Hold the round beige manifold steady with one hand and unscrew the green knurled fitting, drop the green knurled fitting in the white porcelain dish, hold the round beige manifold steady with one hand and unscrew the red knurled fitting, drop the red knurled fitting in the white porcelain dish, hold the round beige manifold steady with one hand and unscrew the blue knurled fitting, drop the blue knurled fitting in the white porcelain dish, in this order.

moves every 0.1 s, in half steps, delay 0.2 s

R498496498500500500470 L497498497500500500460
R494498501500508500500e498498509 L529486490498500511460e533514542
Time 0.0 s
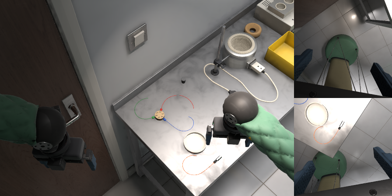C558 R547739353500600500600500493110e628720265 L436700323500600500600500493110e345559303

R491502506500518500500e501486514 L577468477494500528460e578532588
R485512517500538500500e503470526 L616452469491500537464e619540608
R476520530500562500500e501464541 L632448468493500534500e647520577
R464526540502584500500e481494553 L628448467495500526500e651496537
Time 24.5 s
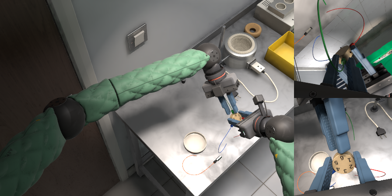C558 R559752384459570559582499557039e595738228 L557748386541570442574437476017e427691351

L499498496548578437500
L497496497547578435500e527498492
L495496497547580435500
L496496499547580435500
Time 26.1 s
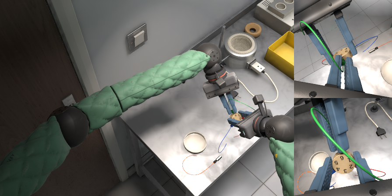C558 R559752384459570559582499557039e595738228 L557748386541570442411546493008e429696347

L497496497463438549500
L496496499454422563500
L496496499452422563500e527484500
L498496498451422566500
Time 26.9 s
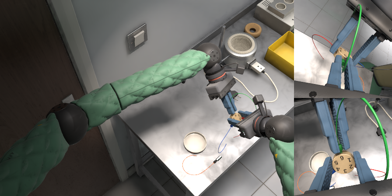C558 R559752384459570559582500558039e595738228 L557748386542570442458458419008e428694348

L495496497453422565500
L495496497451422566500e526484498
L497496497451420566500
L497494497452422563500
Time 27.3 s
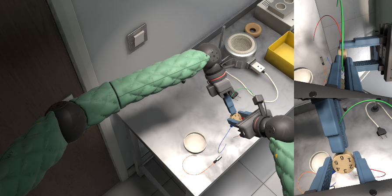C558 R559752384459570559582500558039e595738228 L557748386541570442530429436008e428692350

L497494495452424563500e527482500
L497494495451422566500e526472505
L497494495452422563500
L497494497453422565500
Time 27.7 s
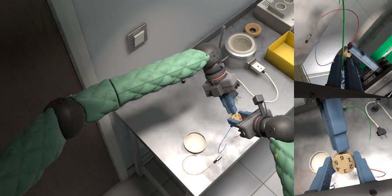C558 R559752384459570559582500558039e595738228 L557748386541570442583445492008e427689351

L497494495451420566500e528482498
L497494495452422563500
L497494495452422563500
L497496497451420566500e528486496
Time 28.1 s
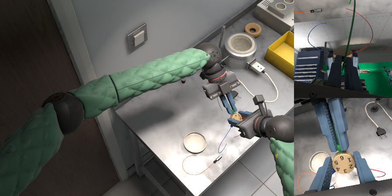C558 R559752384459570559582500557039e595738228 L557748386541571442584494553008e427686353

L497494497452422563500
L497494497451420566500
L497494497451420566500e531470504
L499494494451418566500e530434516
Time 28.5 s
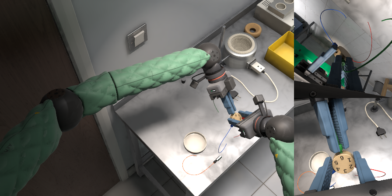C558 R559752384459570559582500557039e595738228 L557748386541570442532549581008e427684354

L497494497453420565515e534430515
L497494497467444546509
L497496497486476521500
L496496499497496505500
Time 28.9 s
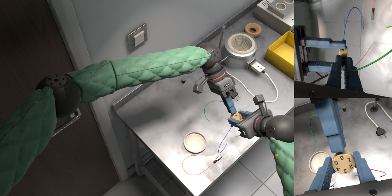C558 R559752384459570559582500557039e595738228 L557747386542570442465571561020e427672358

L496496499502502498500
L497498497516528478500
L497496497535560452500
L497496497547580435500e529526484
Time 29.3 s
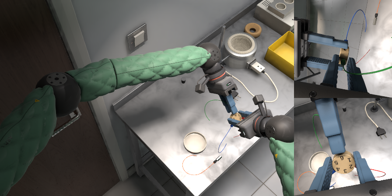C558 R559752384459570559582499557039e595738228 L557747386541570442470571564017e427672358

L497498497551582432500e522542479
L497496497551582432500e525570466
L495498497547580435500
L495498497547578435500
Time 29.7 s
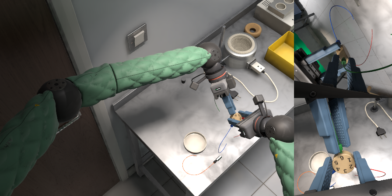C558 R559752384459570559582499557039e595738228 L557747386541570442543541580017e427681355

L499496496547578435500
L498498498548578437500
L498496498549580434500
L497496497547578435500
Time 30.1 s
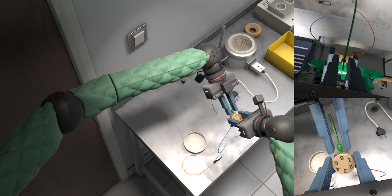C558 R559752384459570559582499557039e595738228 L557747386541570442588486545017e427687352

L497496497548580437500e530504489
L497494497548580437500
L497496497547580435500
L497496497547578435500e530504489
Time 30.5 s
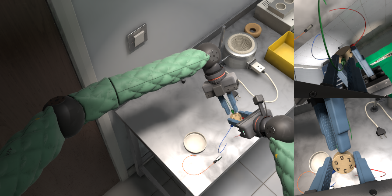C558 R559752384459570559582499557039e595739228 L557747386541570442578440481017e427690351

L500496498547578435500
L498496498547580435500
L497498497547580435500e530502489
L497496497549580434500
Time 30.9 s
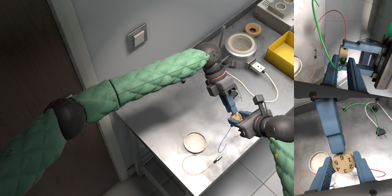C558 R559752384459570559582499557039e595738228 L557747386541570441519431431017e428692350

L498496498549580434500
L497496497548578437500
L497496497549580434500e527496492
L497496497547578435500
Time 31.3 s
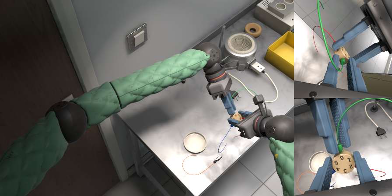C558 R559752384459570559582499557039e595738228 L557747386541570442448466422017e429694349

L498496498547578435500
L497498497547580435500
L497496497548578437484e527494494
L498494498537558451500
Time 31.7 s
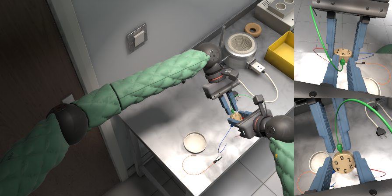C558 R559752384459570559582499557039e595738228 L557748386541570442410522463017e429695348

L496494499517528476500
L496496499
hold
hold
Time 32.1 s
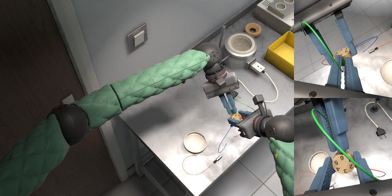C558 R559752384460570559582499557039e595738228 L557748386541570442411546493007e429695348

L496496499481468527500
L496496499462436553500
L496496499455422565500
L496496499453422565500e522480499
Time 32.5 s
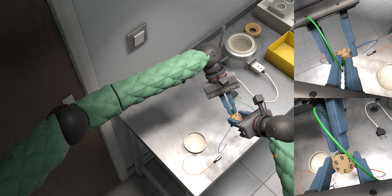C558 R559752384459570559582500557039e595738228 L557748386541570442409527468007e429695348

L496496499453420565500
L496494499453420565500
L495496497451420566500
L495496497451420568500e526484498
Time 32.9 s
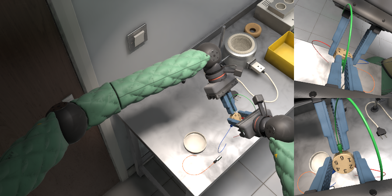C558 R559752384459570559582500557039e595738228 L557747386541570442442472424007e428693349

L495496497451418568500
L495496497451420566500
L495496497451422566500e526482498
L497494497451422566500
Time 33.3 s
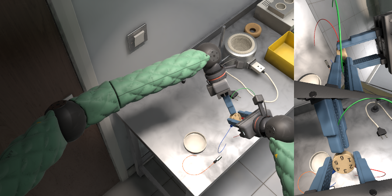C558 R559752384459570559582500558039e595738228 L557748386542570442512433427007e428693350

L497494497451420566500e526472505
L495494495451420566500
L495494495451422566500
L497494495451420566500e529482502
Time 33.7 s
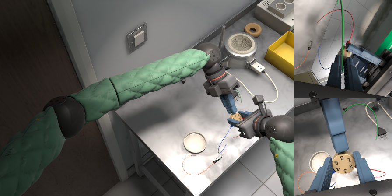C558 R559752384459570559582500558039e595738228 L557748387542570442573437476007e427688352

L497494497451420568500
L497494497451420566500
L497494497453420565500
L497494497451420566500e528482498
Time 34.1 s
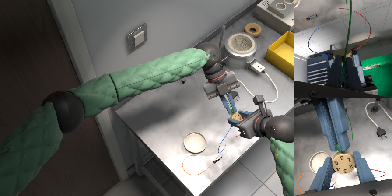C558 R559752384459570559582500557039e595738228 L557748386541570442590480539007e427686353

L497494497452422563500
L497494497452422563500
L497494497451420566500
L497494497449418568500e531470502
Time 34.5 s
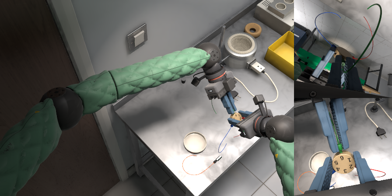C558 R559752384459570559582500557039e595738228 L557748386541570442550536579007e427683354

L497494497451418568500e531446510
L497494497453418567515e535440513
L497494497465442548509e538456504
hold
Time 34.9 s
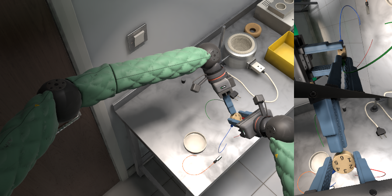C558 R559752384459570559582500557039e595738228 L557747386541570442476570567013e427673358

hold
L497498497502502498500
L497496497516526478500
L495496497535558452500
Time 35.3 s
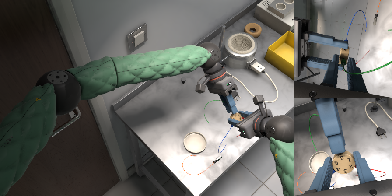C558 R559752384459570559582499557039e595738228 L557747386541570442463571560016e428670358

L495498497548578437500
L497498497551584432500e525554474
L499496496549582432500e529582461
L497498497549580432500e528580459
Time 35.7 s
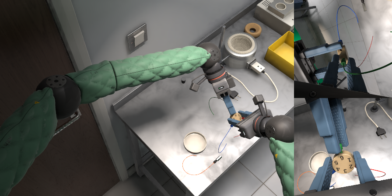C558 R559752384459570559582499557039e595738228 L557747386541570442525552581016e427676357

L495500497547578435500
L496496499549580434500
L497496497548578437500
L499496496547580435500
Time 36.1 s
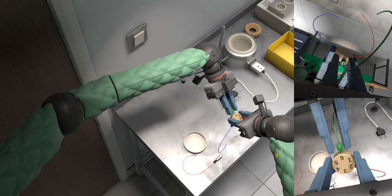C558 R559752384459570559582499557039e595738228 L557747386541570442581501558016e427688352

L500496498547578435500e530502489
L497496497547580435500
L496496499548578437500
L497496497548578437500
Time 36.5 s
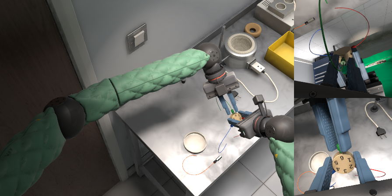C558 R559752384459570559582499557039e595738228 L557747386541570442585448498016e427690351

L497496497549580434500e529502490
L497496497547580435500
L498496498547580435500
L499496496547580435500e529498490
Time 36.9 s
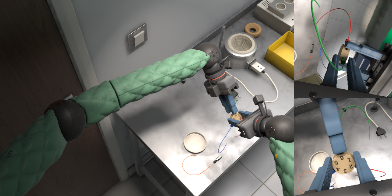C558 R559752384459570559582499557039e595738228 L557747386541570442537429440016e428692350

L497496497548578437500
L496496499547578435500
L498496498549580434500
L497496497547578435500e529496494
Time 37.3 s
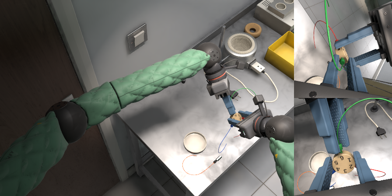C558 R559752384459570559582499557039e595738228 L557747386541570442464454419016e428694349

L497496497547578435500
L496496499547578435500
L497496497549580434500
L497496497548578437484e529494494
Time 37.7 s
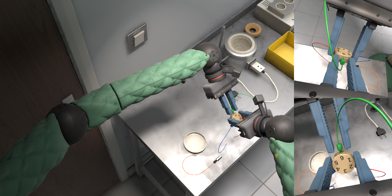C558 R559752384459570559582499557039e595738228 L557747386541570442414508449016e429695348

L497496497537558451500
L498496498517530476500
L498496498505508493500
L498496498
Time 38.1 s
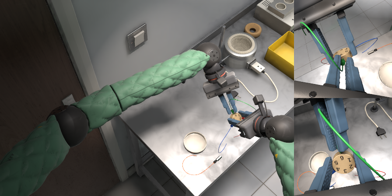C558 R559752384459570559582499557039e595738228 L557747386541570442411545492008e429696347

L495496497489480517500
L495496497470450541500
L498496498457428558500e524486499
L498496498453420565500
